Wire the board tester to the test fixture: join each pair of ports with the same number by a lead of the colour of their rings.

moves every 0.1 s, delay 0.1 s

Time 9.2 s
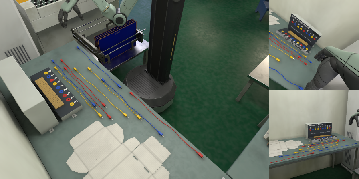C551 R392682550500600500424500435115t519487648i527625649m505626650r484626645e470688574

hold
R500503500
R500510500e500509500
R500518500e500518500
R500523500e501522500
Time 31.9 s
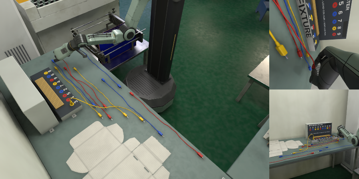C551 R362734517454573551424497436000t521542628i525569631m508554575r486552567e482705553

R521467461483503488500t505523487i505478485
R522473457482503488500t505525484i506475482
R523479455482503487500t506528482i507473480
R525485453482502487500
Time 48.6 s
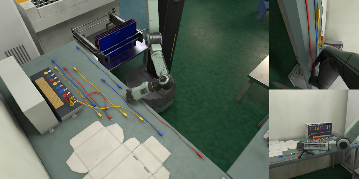C551 R490749446448561559425500434004t522540629i524573631m508552589r486549580e529698519

Rt500502500i501495500
Rt500500499i500497499
Rt501512493i502488492m500500498r500500498
Rt503523486i505479485m500500496r500500496
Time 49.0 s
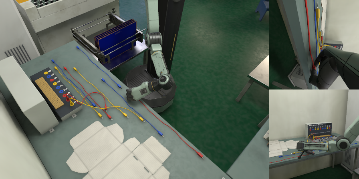C551 R490749446448561559425500434002t522541629i524570631m508552589r486549580e529698518

Rt504526484i506476483
Rt504523486i505478485m500500496r500500496
Rt503521489i504480488m500500496r500500497
Rt502517492i503483491m500500496r500500497
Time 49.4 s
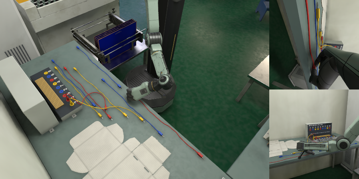C551 R490749446448561559425500434000t522542628i524569630m508553585r487549575e529698519

Rt503518490i504481489m500500496r500501497
Rt503521488i503479486m500500496r500501497
Rt504523486i503476484m500500496r500501497
Rt506527482i506473480r500501497
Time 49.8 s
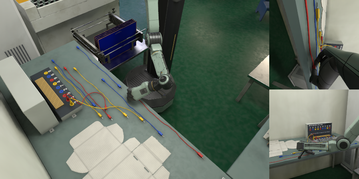C551 R490749446448561559425500434000t521543628i525569631m508553579r486549571e529698519

R499499501m500501498
R499497501t506527483r500501498
R497491503499500499500t505525485i505475482m500501498r500501498
R494484506498500499500t505521488i504478485m500501497r500501498
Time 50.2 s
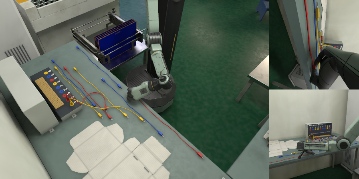C551 R490748447448561559425500434000t521543628i525569631m508553576r486551568e529698519

R490478510496501498500t505517491i504482488r500501498
R486474514494501496500t504516491i503482489r500501499
R483472518493501495500t505519489i505480487m500500501r500501500
R480474521492501495500t504523486i505478484r500500501
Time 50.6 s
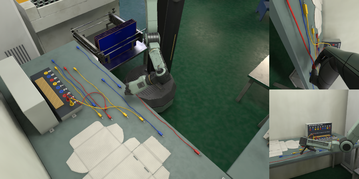C551 R486740450451567555424499435000t522542628i524569631m508554574r486552566e526702526

R478476523491502494500t505526483i506474481
R475479527490502493500t505528482i507473480m500500501
R470482532488502492500r500500501
R465488536487502492500
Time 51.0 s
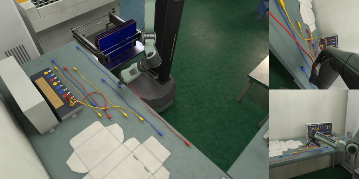C551 R477729460459579545423497436000t522542628i524569631m508554575r486552567e521708538

R462494540487503491500
R461497537487503491500
R462497530487502492500
R461495521487502492500
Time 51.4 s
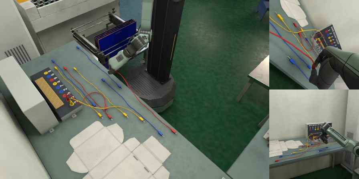C551 R461726476473592529420495440000t522542629i524569631m508554575r486552567e516713555

R459492509487502492500
R457489496486503492500
R455487483486503491500
R454486474486502491500
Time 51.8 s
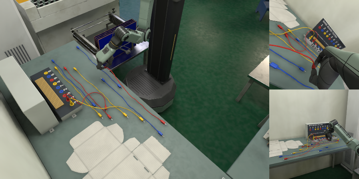C551 R444723480486599510418494443000t522542629i524569631m508554575r486552567e511713558

R454487470485502491500
R454489469485502491500
R453492468485502491500
R453495467485503491500
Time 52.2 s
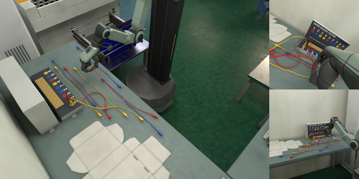C551 R424718466501599488415495447000t522542629i524569631m508554575r486552567e496708548

R454498467485503491500
R456503468485503491500
R458507469485503492500
R462512471485503492500
